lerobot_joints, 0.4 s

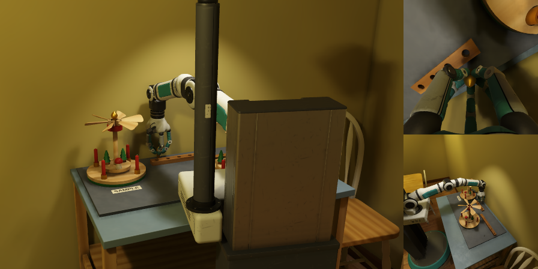R joints -16 73 35 0 72 4, 780 204 55, 0 0 -100, 98 20 0, 19, tips 0 -16 147, 14 -4 146, 10 13 147, -12 16 147, -19 -6 147. Torso joints 644. Base. Camera -1076 418 772, 92 -20 -33, -21 -98 2
{"j1.pos": -15.7, "j2.pos": 72.8, "j3.pos": 35.3, "j4.pos": 0.1, "j5.pos": 71.7, "j6.pos": 3.9, "grip.pos": 12, "thumb_x.pos": 0.0, "thumb_y.pos": -16.3, "thumb_z.pos": 146.7, "index_x.pos": 14.3, "index_y.pos": -4.1, "index_z.pos": 146.1, "middle_x.pos": 9.8, "middle_y.pos": 13.1, "middle_z.pos": 146.8, "ring_x.pos": -11.5, "ring_y.pos": 16.3, "ring_z.pos": 146.8, "little_x.pos": -18.8, "little_y.pos": -6.2, "little_z.pos": 146.9, "t1.pos": 643.6, "forward.pos": 0.0, "left.pos": 0.0, "turn_left.pos": 0.0}

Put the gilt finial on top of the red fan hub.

{"j1.pos": -15.8, "j2.pos": 71.3, "j3.pos": 35.2, "j4.pos": 0.1, "j5.pos": 73.3, "j6.pos": 3.9, "grip.pos": 3, "thumb_x.pos": 0.0, "thumb_y.pos": -2.3, "thumb_z.pos": 139.3, "index_x.pos": -2.1, "index_y.pos": 0.5, "index_z.pos": 135.4, "middle_x.pos": -2.6, "middle_y.pos": -2.9, "middle_z.pos": 135.8, "ring_x.pos": 0.6, "ring_y.pos": -1.8, "ring_z.pos": 134.7, "little_x.pos": 1.9, "little_y.pos": 0.4, "little_z.pos": 134.9, "t1.pos": 643.6, "forward.pos": -0.2, "left.pos": -0.2, "turn_left.pos": 0.0}
